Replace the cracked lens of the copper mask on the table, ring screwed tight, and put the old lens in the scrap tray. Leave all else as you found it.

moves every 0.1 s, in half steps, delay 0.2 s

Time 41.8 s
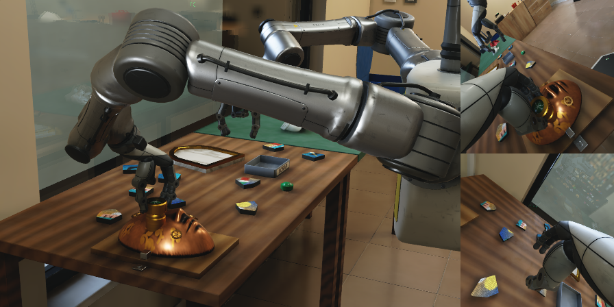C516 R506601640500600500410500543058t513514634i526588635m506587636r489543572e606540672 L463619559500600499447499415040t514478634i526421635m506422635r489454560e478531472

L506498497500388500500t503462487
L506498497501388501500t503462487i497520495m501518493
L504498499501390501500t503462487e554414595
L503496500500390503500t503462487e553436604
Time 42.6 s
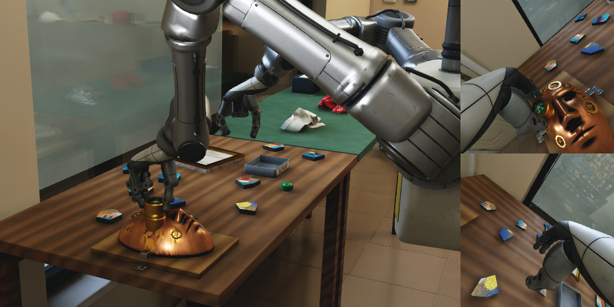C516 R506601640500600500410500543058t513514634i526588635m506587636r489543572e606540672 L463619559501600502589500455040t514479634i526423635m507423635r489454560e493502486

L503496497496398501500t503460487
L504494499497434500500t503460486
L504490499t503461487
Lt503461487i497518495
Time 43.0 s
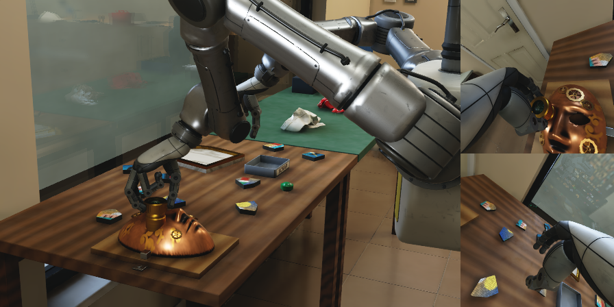C516 R506601640500600500410500543058t513514634i526588635m506587636r489543572e606540672 L464619559501600501596499529040t514479634i526422635m506423635r489454560e494507498

Lt503461487
L501490499499500501500t503461487
Lt503461487i497519495
Lt503461487
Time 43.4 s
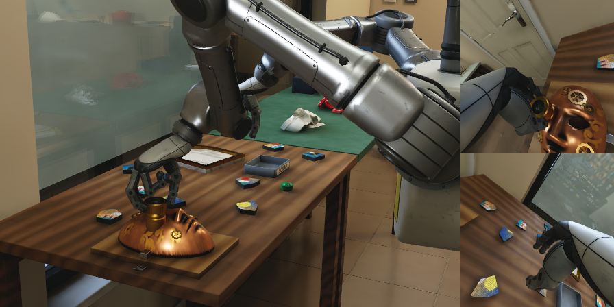C516 R506601640500600500410500543058t513514634i526588635m506587636r489543572e606540672 L464619559501600500594499534040t514479634i526422635m506423635r489454560e495507501

L501490499501496501500t503461487
L501492499501472501500t503461487
L501492499500446500500t503461487
L501490499500446500500t503461487
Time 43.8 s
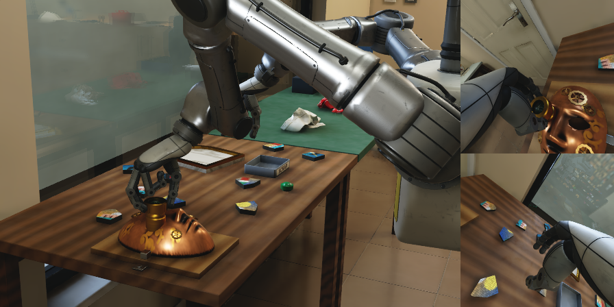C516 R506601640500600500410500543058t513514634i526588635m506587636r489543572e606540672 L464618559500600500593500537040t514479634i526422635m506423635r489454560e495508501

L501492499500458500500t503461487
L502498496500476500500t503461487
Lt503461487
L502498496t503461487
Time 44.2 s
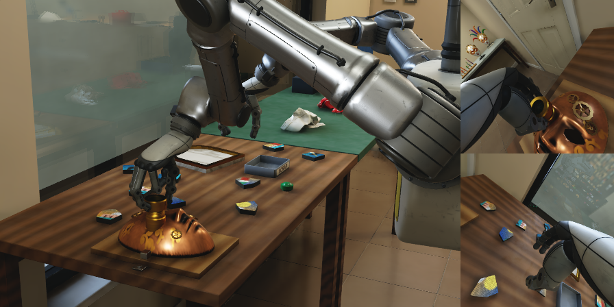C516 R506601640500600500410500543058t513514634i526588635m506587636r489543572e606540672 L464618559500600501574500567040t514478634i526422635m506423635r489454560e496510508

Lt503461487
Lt503461487
Lt503461487
L500496497t503461487
L500490497t503461487
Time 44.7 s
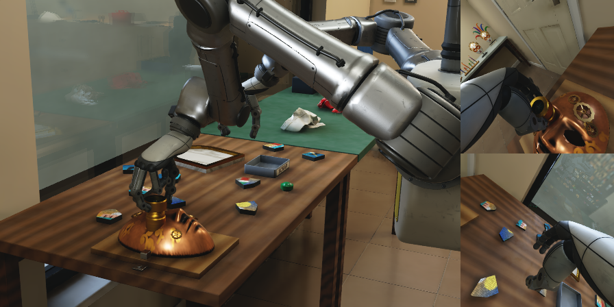C516 R506601640500600500410500543058t513514634i526588635m506587636r489543572e606540672 L464618559500600500573500568040t514478634i526422635m506423635r489454560e496511508

R495498486 L503480497t503461487
R484498466500498500500 L503468497t503461487e510484499
R470498440500494500500 L499464493500502500500t503461487
R457500420500492500500 L496464484499504499500t502461487
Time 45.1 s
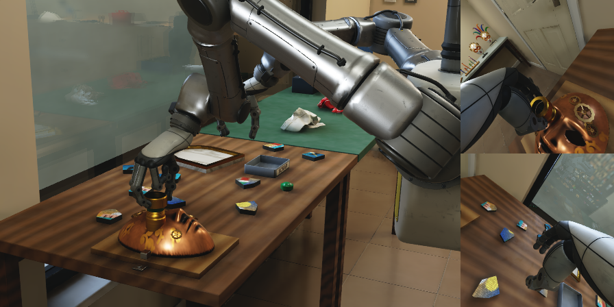C516 R505601639500600500410500543058t513514634i526588635m506587636r489543572e605540672 L464615559500600500574500568040t514478634i526422635m506423635r489454560e496509507

R450500407500490500500 L491468467499508499500t502461487
R447502404500490500500 L483470447500512500500t502461487
R450500404501490501500 L476476429501514501500t502461487
R451500406501490501500 L472486416500514500500t502461487e486480425
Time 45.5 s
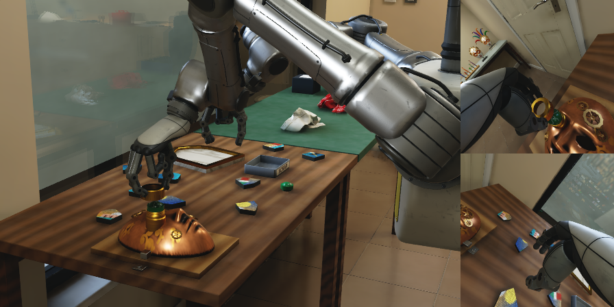C516 R496601621500600500407500537058t513514634i526588635m506587636r489543572e588544670 L462608554500600500577500564040t514478634i526422635m506423635r489454560e498504503

R448500405500490500500 L468496409500514500500t502461487e486486419
R448502405500490500500 L470498407500516500500t502461487e475504402
R450502407500490500500 L470500407500516500500t502461487e462532376
R448500405500490503500 L467500404500514500500t502461487e466540372
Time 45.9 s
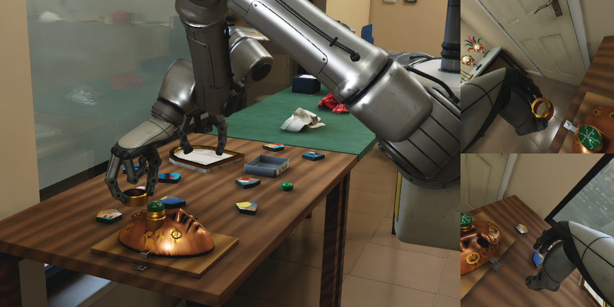C516 R484602601501600500405501530058t513514634i526588635m506587636r489543572e566547663 L456606537500600500583500555040t514478634i526422635m506423635r489454560e496499486

R450504404500490503500 L467500404500514500500t502461487m501517494e477542375
R454506406500490500500 L470498407500516500500t502461487e490540380
R457512406500490500500 L470498410500516500500t502461487e500544381
R460516406500490503500 L470498410500514500500t502461487e508544387
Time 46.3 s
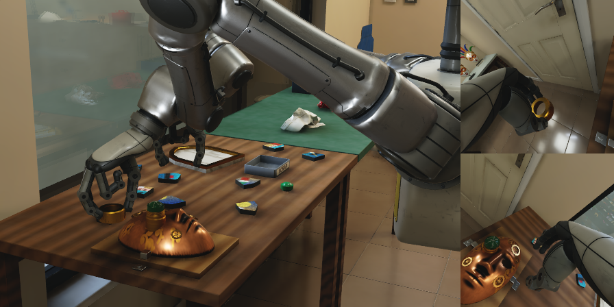C516 R473603581500600500403500522058t513514634i526588635m506587636r489543572e547549650 L448606516500600500589500545040t514478634i526422635m507423635r489454560e490505458

R467518419500492503500 L472498419500512500500t502461487
R479516440499494501500 L482498440500510500500t502461487
R489510466 L491498467499506501500t502461487
L499496490t502461487
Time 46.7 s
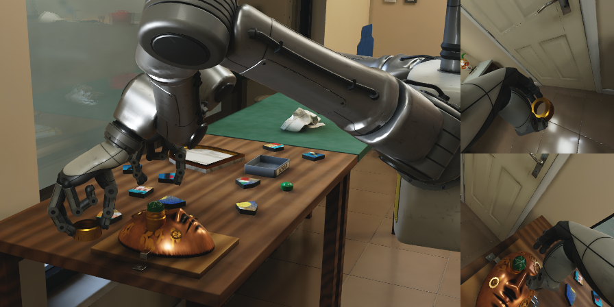C516 R464607562501600501401501516058t513514634i526588635m506587636r489543572e533551636 L442606498501600500593499536040t514478634i526422635m507423635r489454560e492513433

Lt502461487
R503498503 L503496503501500501500t502461487
Lt502461487
Lt502461487
